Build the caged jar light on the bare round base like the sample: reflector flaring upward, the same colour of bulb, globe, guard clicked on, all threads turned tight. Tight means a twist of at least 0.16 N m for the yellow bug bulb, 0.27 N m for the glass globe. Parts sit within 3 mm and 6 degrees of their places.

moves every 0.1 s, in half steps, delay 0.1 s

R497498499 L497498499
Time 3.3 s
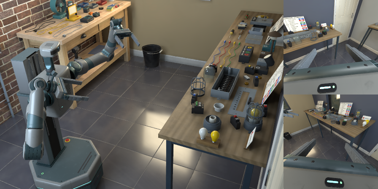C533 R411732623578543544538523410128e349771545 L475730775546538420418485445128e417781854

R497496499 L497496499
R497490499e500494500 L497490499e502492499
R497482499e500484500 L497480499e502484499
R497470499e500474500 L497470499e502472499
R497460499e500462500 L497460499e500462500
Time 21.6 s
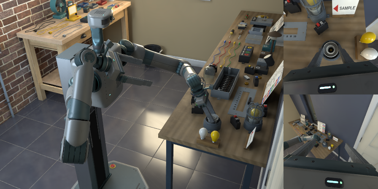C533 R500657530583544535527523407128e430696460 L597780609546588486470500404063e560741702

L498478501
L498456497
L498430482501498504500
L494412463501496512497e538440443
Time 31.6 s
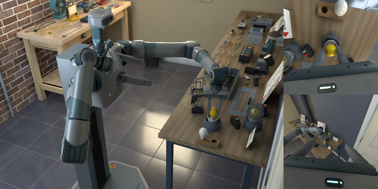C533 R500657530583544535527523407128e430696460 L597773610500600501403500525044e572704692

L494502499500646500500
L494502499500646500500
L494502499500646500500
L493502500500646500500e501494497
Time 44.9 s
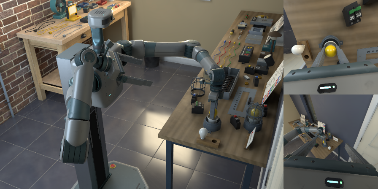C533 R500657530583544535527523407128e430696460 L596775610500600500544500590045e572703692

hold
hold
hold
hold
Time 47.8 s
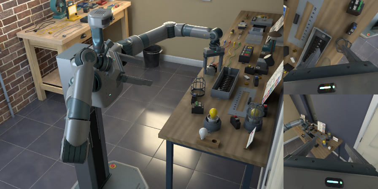C533 R500657531583544535527523407128e430696460 L612752704500600500405500470095e542693752

L523498651502390499503
L522500650503394501500
L521506648503400501500
L518528630502420499500
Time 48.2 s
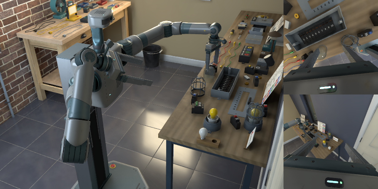C533 R500657531583544535527523407128e430696460 L616752728500600499438500421102e536693758

L514552609502442499500
L509564574502466499500
L505560543502482499500
L501540519
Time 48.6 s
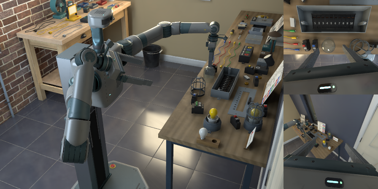C533 R500657531583544535527523407128e430696460 L618759746500600500471499404102e534695759

L499522506
hold
hold
hold
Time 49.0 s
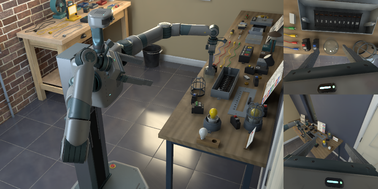C533 R500657531583544535527523407128e430696460 L619764748500600500475500403102e534696759

hold
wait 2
L495496496
hold
hold
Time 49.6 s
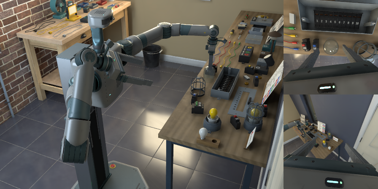C533 R500657531583544535527523407128e430696460 L619764748500600500475500403102e534696759

hold
hold
L492518498
L487542502
L487570502
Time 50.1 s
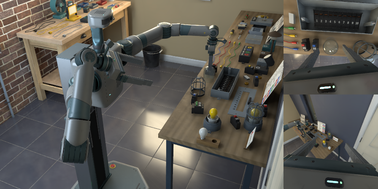C533 R500657531583544535527523407128e430696460 L619765748500600500474500403102e534696759

L491582501e502512499
L496580501
L497564499
L497540499
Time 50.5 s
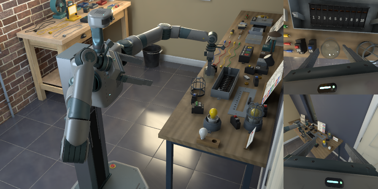C533 R500657531583544535527523407128e430696460 L617778748500600500474500403102e533698760

hold
hold
L497498499499500498471
hold
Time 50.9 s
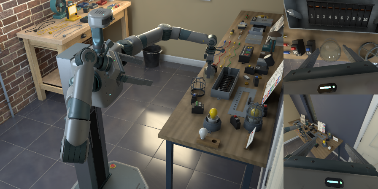C533 R500657531583544535527523407128e430696460 L617782748500600500474500403102e534699759

hold
hold
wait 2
L499476498500500500490
L499450498
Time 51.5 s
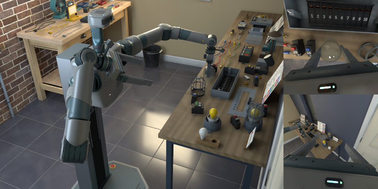C533 R500657531583544535527523407128e430696460 L617782748500600500475500403080e534699760

L498412497500498500500
L492384496500494500500
L475368488500490500500
L454368475500486500500
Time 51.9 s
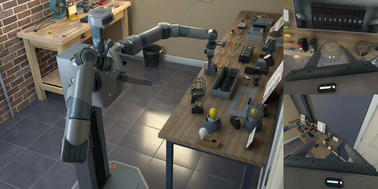C533 R500657531583544535527523407128e430696460 L617769748500600500476500403080e533697760

L426390458500482500500
L402416445500480500500
L383446434500478500500
L374468428498478501500
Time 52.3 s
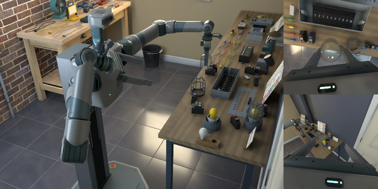C533 R500657531583544535527523407128e430696460 L606753742501600500485501401080e526694765

L367482426499476503500
L367488421499476503500
L369488417499476503500
L373488412498476501500
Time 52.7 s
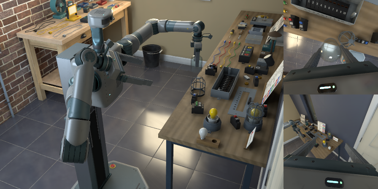C533 R500657531583544535527523407128e430696460 L587750730501600501498501400080e515693772

L380488402497476502500e477504513
L391488390497476502500
L410488378498476501500
L431488366499476503500
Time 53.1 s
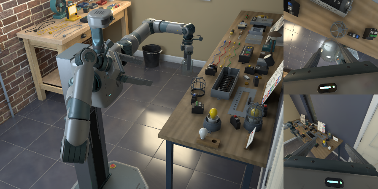C533 R500657531583544535527523407128e430696460 L569748715501600500511500401080e509693775

L454490357499476503500
L475490353499476503500e612490434
L495490351498476501500e624486419
L512488350498476501500e631482404
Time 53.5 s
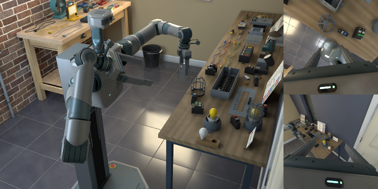C533 R500657531583544535527523407128e430696460 L563747696500600501522501402080e521693769

L525490352498476501500e630486392
L538490356500476500500e624484384
L547490359499476498500e614484379
L554490362499476498500
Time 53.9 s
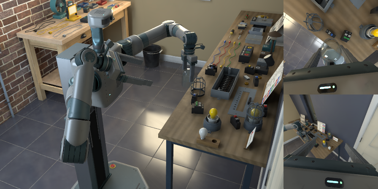C533 R500657530583544535527523407128e430696460 L567746671499600501536501407080e541691753

L558490364499478498500
L560490365499478498500
L562490364499476498500
L562490364499476498500
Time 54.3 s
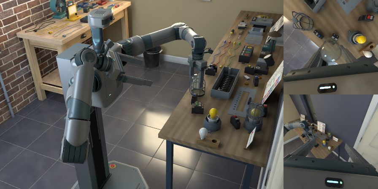C533 R500657530583544535527523407128e430696460 L577745649499600501548501412080e557689734

L563490365499476498500e559486363
L562492366499476498500
L563498368499478498500
L561508372499480498500
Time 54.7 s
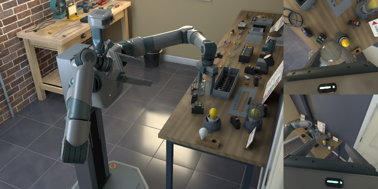C533 R500657530583544535527523407128e430696460 L587744628499600501559501419080e567687712

L551536393499484498500
L537566419499488498500
L522588454
L511598480
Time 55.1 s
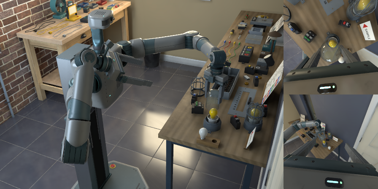C533 R500657530583544535527523407128e430696460 L594748612499600501565501424080e572689694

L505586497
L499568503499500498500
L499542503
L498524501
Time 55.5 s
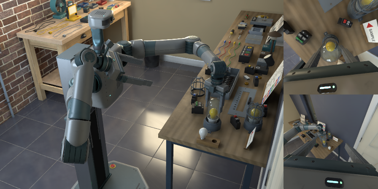C533 R500657530583544535527523407128e430696460 L596764609500600500566500425080e573696691

L498510501
hold
hold
hold
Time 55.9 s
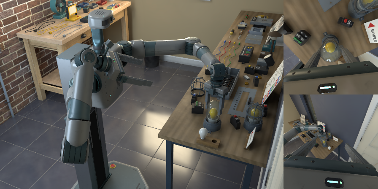C533 R500657530583544535527523407128e430696460 L596766609500600500566500425080e573698691

hold
hold
L499498503
L499498506
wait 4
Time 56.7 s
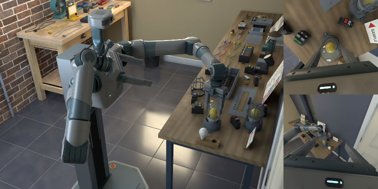C533 R500657530583544535527523407128e430696460 L596766609500600500566500425080e573698692

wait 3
L499500503
L499504503
L499508503
L498510501
L498512501
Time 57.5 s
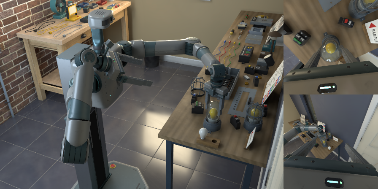C533 R500657530583544535527523407128e430696460 L596767610500600500566500425080e573698692

L498512501
L498512501
L498512501
hold
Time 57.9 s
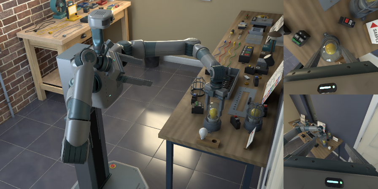C533 R500657530583544535527524407128e430696460 L596770609500600500566500425080e573700692

L498504504
L499500503
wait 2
L499500503500526500500
L499500503500556500500
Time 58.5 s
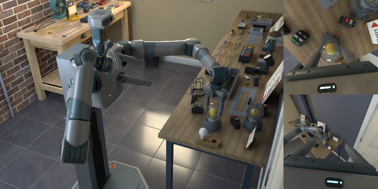C533 R500657530583544535527523407128e430696460 L596771609500600500566500425079e573700691

L499500503500594500500e501496494
L499500503500618500500
L499502503500634500500
L500502500500642500500
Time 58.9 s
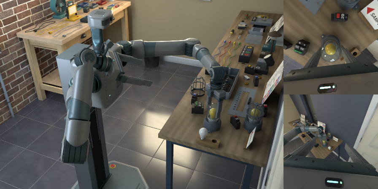C533 R500657530583544535527523407128e430696460 L596771610500600500532500405079e573700692

L500502500500644500500
L500502500500646500500e501494494
L500502500500646500500
L499502498500646500500
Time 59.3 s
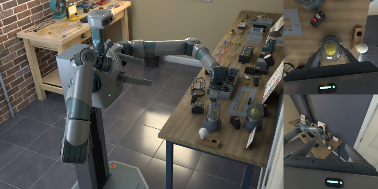C533 R500657530583544535527523407128e431696460 L596771610500600500458500409079e572700692

L499502498500646500500
L498502497500646500500
L498502497500646500500
L497502495500646500500
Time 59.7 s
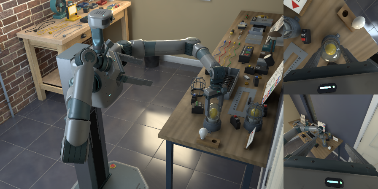C533 R500657530583544535527523407128e430696460 L596771610500600500410500457079e572699692

L497502495500646500500e502498489
L495502496500648500500
L495502496500648500500
L492502496500648500500
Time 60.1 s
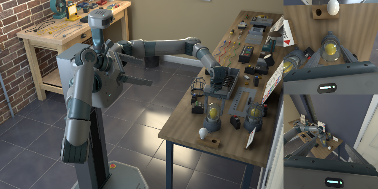C533 R500657531583544535527523407128e430696460 L597771610500600500409500542079e573699692

L492502496500646500500
L492502496500646500500
L491502497500646500500e502496489
L492502498500646500500
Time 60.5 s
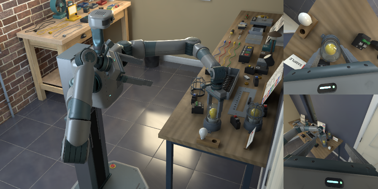C533 R500657530583544535527523407128e431696460 L597771610500600500466500594079e573699692

L492502498500646500500
L490502500500646500500
L491502501500646500500
L491502501500640500500
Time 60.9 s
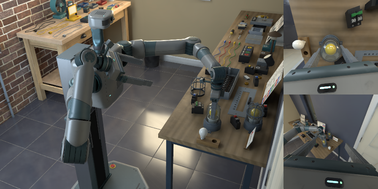C533 R500657530583544535527523407128e430696460 L597771610500600500534500594079e573698692

L491500501500604500500
L492500503
hold
L492500503500510500500
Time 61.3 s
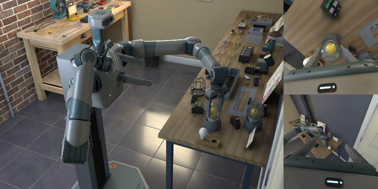C533 R500657530583544535527524407128e430696460 L597772609500600500585500552079e573698691

hold
hold
hold
L497496502
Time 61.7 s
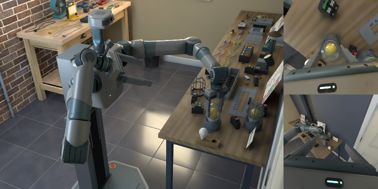C533 R500657530583544535527524407128e430696460 L597772609500600500589500546079e573698691

hold
hold
hold
L498496501
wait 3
L497496502500498500511
L495500503500484500500
L493502504500464500500
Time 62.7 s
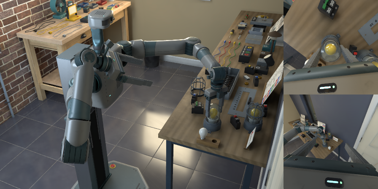C533 R500657530583544535527523407128e430696460 L597772609500600500589500546081e573698691

L495504503500426500500
L497502502500392500500
L498500504500366500500
L497498502500354500500
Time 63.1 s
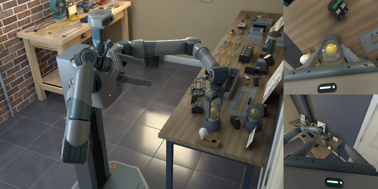C533 R500657530583544535527523407128e430696460 L596772609500600500570500571090e573699691

L498498504500350500500
L498498501500348500500e501500494
L499498503500348500500
L498498501500348500500
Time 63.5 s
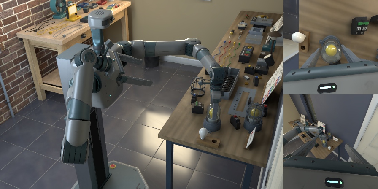C533 R500657530583544535527523407128e430696460 L596772610500600500498500600090e573700691

L498498501500348500500
L498498501500348500500
L498498501500348500500
L499498503499348498500e501500497
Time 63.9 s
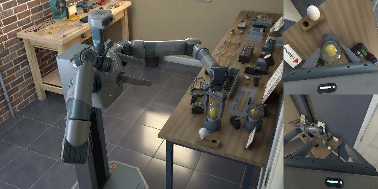C533 R500657530583544535527523407128e431696460 L596772609500600500433500574090e573700691

L499498503499346498500
L499498503499346498500
L498498501500346500500
L498500501500348500500
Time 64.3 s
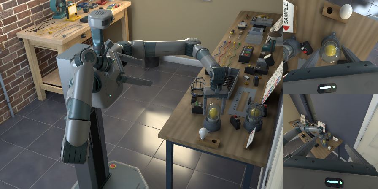C533 R500657530583544535527524407128e431696460 L596772610500600500400500501090e573700691

L498500501500348500500
L499500503500348500500
L498498504500348500500e501500497
L498498504500348500500
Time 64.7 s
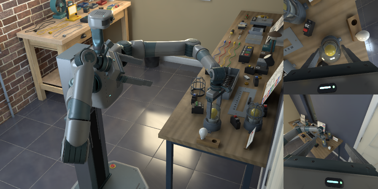C533 R500657530583544535527523407128e430696460 L596772609500600500439500421090e573701691

L498498501500348500500
L498498501500348500500
L499498503500346500500
L499498503500356500500
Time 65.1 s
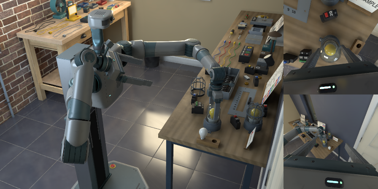C533 R500657530583544535527523407128e430696460 L596772609500600500517500401090e572701691

hold
L497498502500466500483
L497498502500538500500
L498500501500592500500
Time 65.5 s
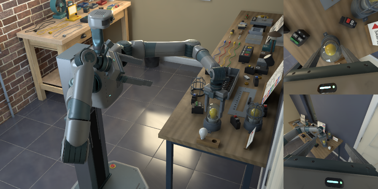C533 R500657530583544535527523407128e430696460 L596772610500600500569500428080e572702692

L498500501500624500500e501492494
L498500501499640498500
L498500501499644498490
L498500501499646498500
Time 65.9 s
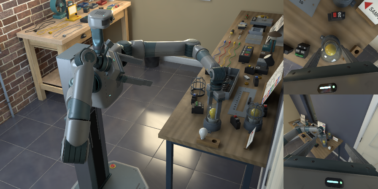C533 R500657530583544535527523407128e430696460 L596772610500600500521500402081e572701692

L499500498499646498500
L499500498499648498500
L499500498500648500500
L499500498500648500500
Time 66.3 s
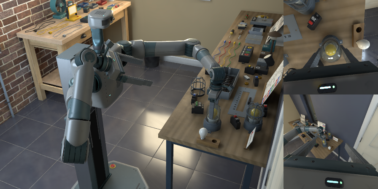C533 R500657530583544535527523407128e430696460 L596772610500600500445500416080e572701692

L498500497500648500500
L498500497498648501500e501494497
L496500498498648501500
L496500498498646501500
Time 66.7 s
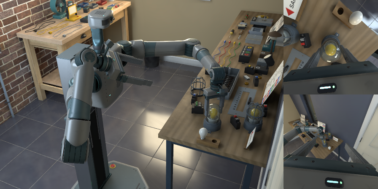C533 R500657531583544535527523407128e430696460 L596772610500600500404500471080e572701692

L495500496498646501500
L495500496498648501500
L495500496500648500500
L493500497500648500500
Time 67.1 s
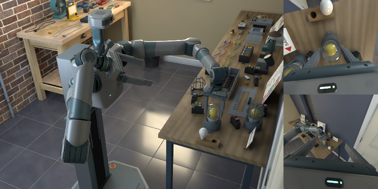C533 R500657530583544535527523407128e431696460 L597772610500600500417500556080e573700692

L493500497501648502500
L493500497501644502500e502496489
L492500498501630502500
L492500498501612502500
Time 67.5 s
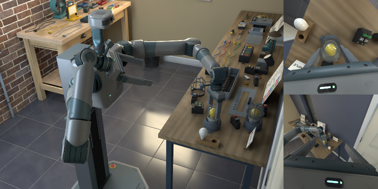C533 R500657530583544535527523407128e431696460 L597773610500600500482500598080e573700692

L493500500501588502500
L493500500501566502500
L493498500501542502500
hold
